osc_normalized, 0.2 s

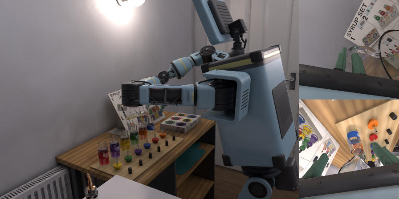R 564 -34 1020, 4 50 -87, -100 9 0, 110. L 615 107 1152, 97 -1 -24, -23 -29 -93, 15. Base. Camera -330 1117 1470, 61 -75 -26, -79 -62 -5

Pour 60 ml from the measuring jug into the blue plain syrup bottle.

[0.000, 0.000, 0.000, 0.000, 0.000, 0.000, -1.00, 0.000, 0.000, 0.000, 0.000, 0.000, 0.000, 1.00, 0.000, 0.000, 0.000]
